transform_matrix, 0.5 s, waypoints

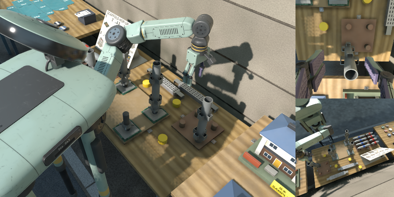R 624 -267 1078, 0 0 -100, 95 -31 0, 72. Base. Camera -206 -553 1770, 61 39 -69, 54 -84 0
matrix: 0.308 0.952 -0.005 0.624 0.952 -0.308 -0.003 -0.267 -0.005 -0.004 -1.000 1.078; gripper: 0.072
base: 0.000 0.000 0.000

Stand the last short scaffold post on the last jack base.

matrix: 0.315 0.949 0.005 0.616 0.949 -0.315 -0.002 -0.354 0.000 0.005 -1.000 1.027
